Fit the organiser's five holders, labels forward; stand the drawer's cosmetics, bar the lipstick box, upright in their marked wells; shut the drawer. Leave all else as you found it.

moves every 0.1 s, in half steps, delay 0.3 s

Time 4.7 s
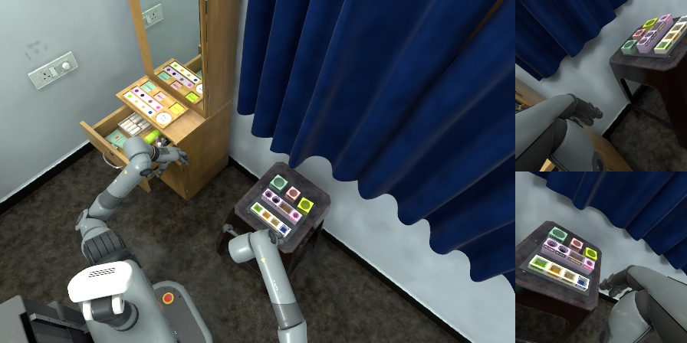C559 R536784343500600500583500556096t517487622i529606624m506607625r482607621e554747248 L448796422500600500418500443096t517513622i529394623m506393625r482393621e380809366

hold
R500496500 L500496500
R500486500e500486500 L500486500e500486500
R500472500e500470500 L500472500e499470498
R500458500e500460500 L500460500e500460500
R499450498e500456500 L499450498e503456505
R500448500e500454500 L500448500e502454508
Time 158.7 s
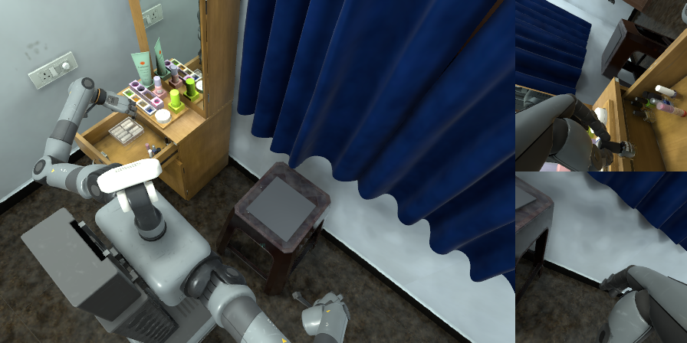C559 R593809299500600500585500553096t517487622i529606623m506607625r482607621e543689244 L396789491527586544404518523001t516466624i525441625m506456568r487459560e359755392

L513466590499474498500
L516488588500478500500
L516508574500484500500
L516522550
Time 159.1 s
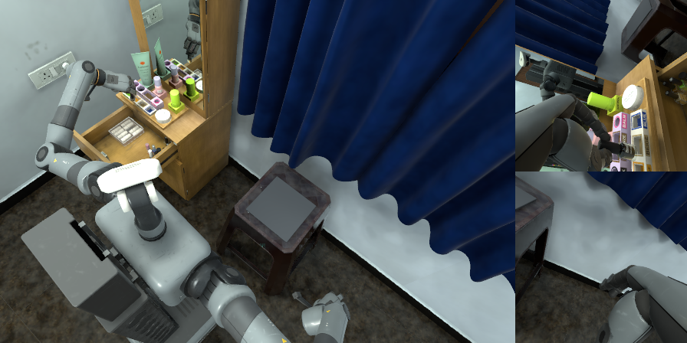C559 R593809299500600500585500553096t517487622i529606623m506607625r482607621e543689244 L396777506519586547402519505000t516465623i525442625m506455565r487458558e361750401

L511524528
L505514511t502493498i499506498m500499499r500500499
Lt503494498i500505498
L502500499t503496499i500503499m500500501r500500501
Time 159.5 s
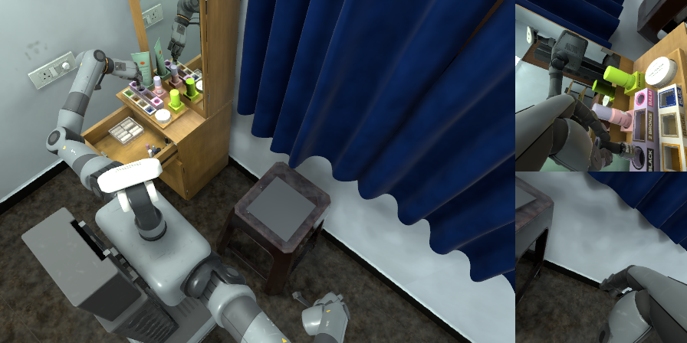C559 R593809299500600500585500553096t517487622i529606623m506607625r482607621e543689243 L399778522514587548402519493000t516465623i525442625m506456564r486457557e369747413

Lt502496499m500501503r500501503
Lm500501504
Lr500501503
hold
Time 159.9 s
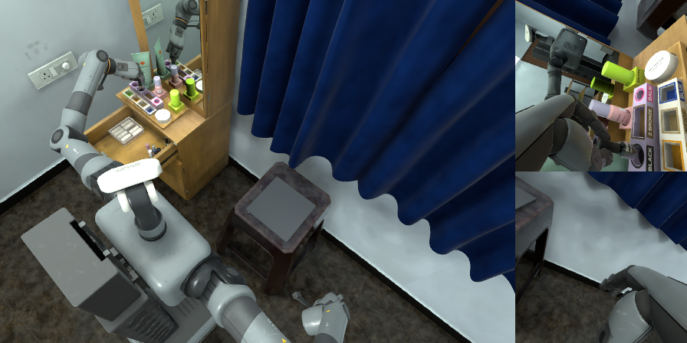C559 R593809299500600500585500553096t517487622i529606623m506607625r482607621e543689244 L399779523514586548402519493001t517465623i525441625m506455564r486457556e369747414

L498500501502500499500
L495502503506500499500
L493506504509500500500
L496510502
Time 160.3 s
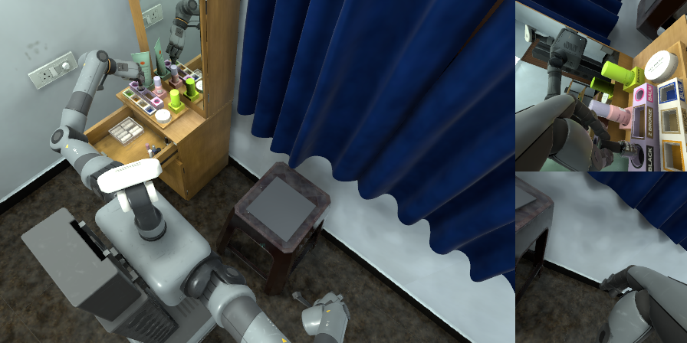C559 R593809299500600500585500553096t517487622i529606623m506607625r482607621e543689244 L399779523514586549402519494001t517466623i525441625m506456567r487459560e369747413

L500512500
L500512500
L500514500
L500516500
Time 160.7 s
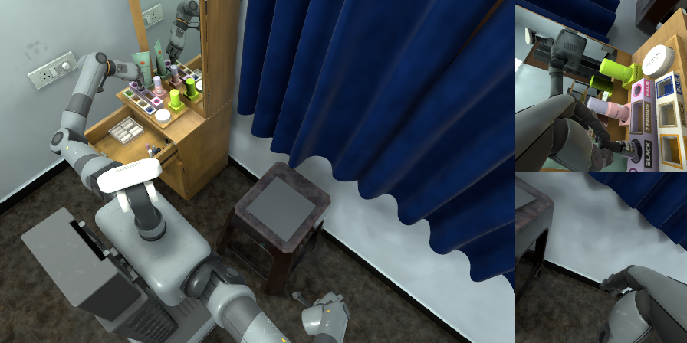C559 R593809299500600500585500553096t517487622i529606623m506607625r482607621e543689244 L398781524514584552402520494001t517466623i525441625m506456567r487459561e369749413

L500514500
L500508500
hold
hold
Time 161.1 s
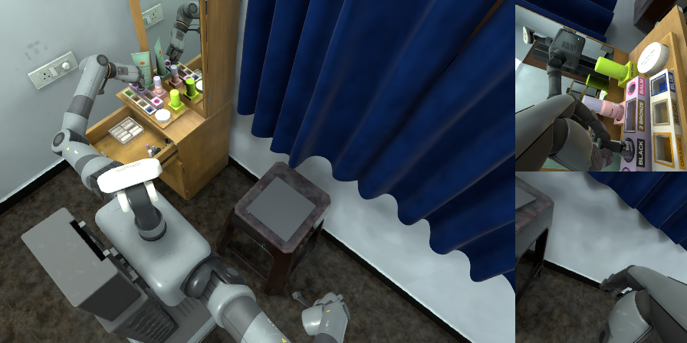C559 R593809299500600500585500553096t517487622i529606623m506607625r482607621e543689244 L398784524514584552402520494001t517466623i525441625m506456568r487459561e370750412

Lt501498499i500503499m500500501
Lt500499500i500501500m500500501
Lt500501500i500499500m500500499
Lt500501500i500498500m500500499
Lt500502500i500498500
Lt500503500i500497500
Lt500504500i500496500
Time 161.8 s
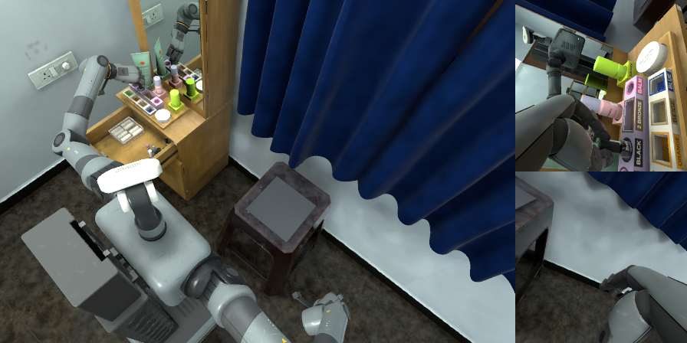C559 R593809299500600500585500553096t517487622i529606623m506607625r482607621e543689244 L398784524514584552402520494004t517467623i525439625m506456567r487459561e370750412

Lt500504500m500500504r500501503
Lm500500505r500501504
Lm500500506r500501505
L501496497m500500504
L503482487r500500502
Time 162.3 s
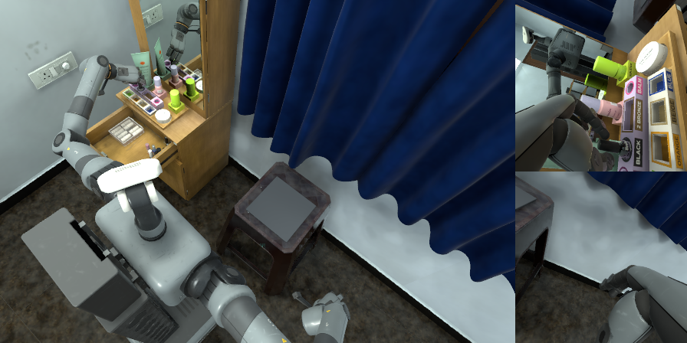C559 R593809299500600500585500553096t517487622i529606623m506607625r482607621e543689244 L398785524514584552402520494010t516471624i525435625m506456570r487459563e370750412

L503474474497496499500e474490475
L500478460490488498500m500500501
L500488446483482497500
L501510435478478495500
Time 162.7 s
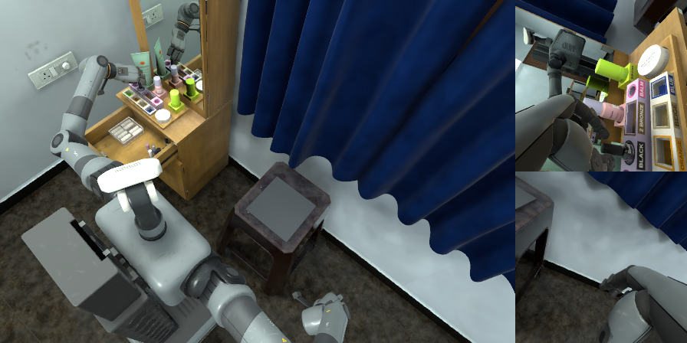C559 R593809299500600500585500553096t517487622i529606623m506607625r482607621e543689244 L399782522514584552402520494010t516472623i525435625m506456574r487460566e369750411

L501528426475476494500
L504542422475474494500
L509548422475474494500e470498434
L515552421473474495500
